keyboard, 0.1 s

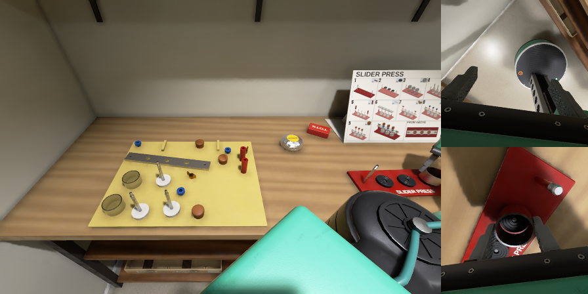R 722 475 400, 0 100 1, 64 0 -77, 56. L -461 199 -59, 0 100 0, 80 1 61, 110. Base. Head -37 42. Camera 528, 0 66 75, 100 0 0

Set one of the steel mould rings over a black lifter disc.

R> f3 x10
